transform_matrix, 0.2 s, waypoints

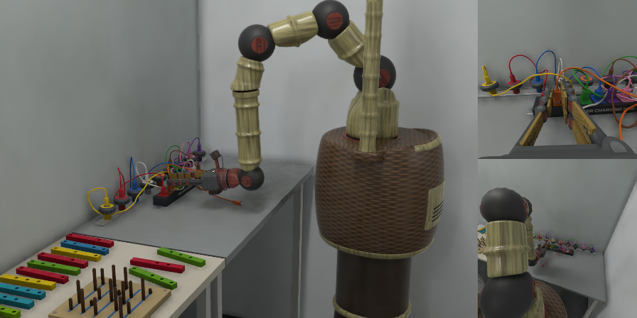R 598 289 71, 97 15 -16, 16 -99 0, 16. Base. Camera -663 1892 734, 51 -81 -28, -85 -53 0
matrix: 0.162 0.157 0.974 0.598 0.030 -0.988 0.154 0.289 0.986 0.004 -0.165 0.071; gripper: 0.016
base: 0.000 0.000 0.000

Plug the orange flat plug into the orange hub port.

matrix: 0.160 0.154 0.975 0.606 0.033 -0.988 0.150 0.287 0.987 0.008 -0.163 0.071; gripper: 0.000
